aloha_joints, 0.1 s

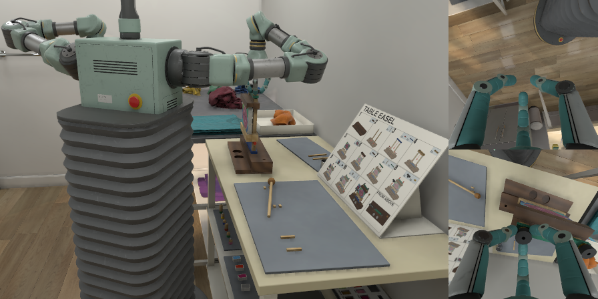R joints 87 61 -60 122 -138 151 170, 380 -312 304, 0 0 -100, 98 19 0, 27, tips 0 -20 147, 18 11 147, -20 11 147. L joints 133 75 -116 133 147 -116 140, 318 349 281, 0 0 -100, -71 -71 0, 29, tips 0 22 147, 19 -11 147, -20 -11 147. Torso joints 392. Base. Camera -1034 -664 571, 89 30 -33, 32 -95 2
[2.314, 1.312, -2.019, 2.324, 2.560, -2.025, 2.443, 0.20, 0.000, 0.022, 0.147, 0.019, -0.011, 0.147, -0.020, -0.011, 0.147, 1.524, 1.067, -1.044, 2.134, -2.417, 2.640, 2.967, 0.19, 0.000, -0.020, 0.147, 0.018, 0.011, 0.147, -0.020, 0.011, 0.147, 0.392, 0.000, 0.000, 0.000]

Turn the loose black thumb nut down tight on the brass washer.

[2.314, 1.312, -2.019, 2.324, 2.560, -2.025, 2.443, 0.20, 0.000, 0.022, 0.147, 0.019, -0.011, 0.147, -0.019, -0.011, 0.146, 1.525, 1.067, -1.044, 2.134, -2.417, 2.640, 2.966, 0.24, 0.000, -0.025, 0.147, 0.022, 0.013, 0.147, -0.024, 0.013, 0.147, 0.392, 0.000, 0.000, 0.000]
